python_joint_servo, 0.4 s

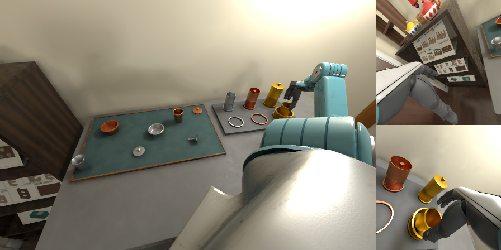R joints -23 44 87 79 39 -78 0, 107 -812 908, 0 0 -100, 37 -93 0, 76, tips 15 1 125, 22 92 125, 4 92 126. L joints 117 61 -103 120 66 -70 64, 516 257 1015, 0 0 -100, -100 0 0, 96, tips 15 12 123, 21 -106 124, 4 -106 125. Torso joints 271. Base. Head -52 45. Camera 133 -64 1328, 44 -55 -71, -79 -62 0
right.servo_j([-0.407, 0.773, 1.514, 1.377, 0.676, -1.367, 0.000])
right.gripper.move(0.076)
right.move_thumb(0.015, 0.001, 0.125)
right.move_index(0.022, 0.092, 0.125)
right.move_middle(0.004, 0.092, 0.126)
left.servo_j([2.038, 1.073, -1.798, 2.098, 1.149, -1.215, 1.121])
left.gripper.move(0.096)
left.move_thumb(0.015, 0.012, 0.123)
left.move_index(0.021, -0.106, 0.124)
left.move_middle(0.004, -0.106, 0.125)
torso.move(0.271)
base.move(0.000, 0.000, 0.000)
head.move(-0.904, 0.787)

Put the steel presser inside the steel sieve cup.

right.servo_j([-0.418, 0.791, 1.536, 1.383, 0.681, -1.398, 0.004])
right.move_thumb(0.015, 0.002, 0.125)
right.move_index(0.021, 0.091, 0.125)
head.move(-0.903, 0.786)
